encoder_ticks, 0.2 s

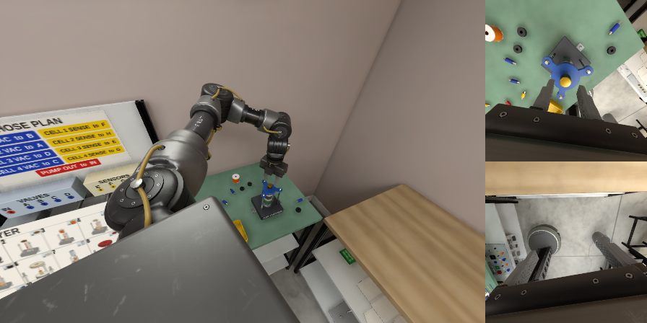R joints -21 130 23 112 -71 32 133, 421 -472 1320, 0 0 -100, 0 -100 0, 110. L joints 97 54 -115 98 -70 1 151, 495 425 1067, 0 0 -100, 31 -95 0, 42. Torso joints 929. Head 56 41. Camera 97 70 1634, 42 63 -65, 83 -56 0
1809,3525,2311,3321,1235,2417,3560,110,3149,2665,740,3166,1247,2064,3768,42,929,2686,2513

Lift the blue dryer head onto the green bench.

1809,3526,2312,3322,1235,2418,3561,110,3132,2662,739,3157,1261,2056,3762,42,929,2686,2513
